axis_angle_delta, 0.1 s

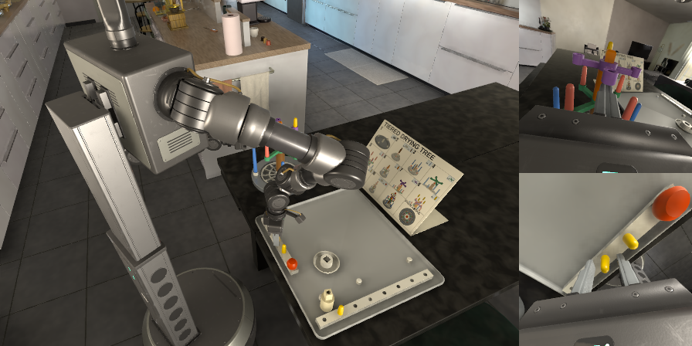R 259 -311 838, 0 0 -100, -82 -58 0, 40. L 497 -14 1026, 74 -67 0, -67 -74 0, 0. Base. Camera -272 -827 1753, 52 57 -64, 71 -70 -5

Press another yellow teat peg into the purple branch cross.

right position: 0.0 0.0 0.0; gripper: 0.0
left position: 0.0 0.0 0.0; gripper: 0.0
base: 0.0 0.0 0.0
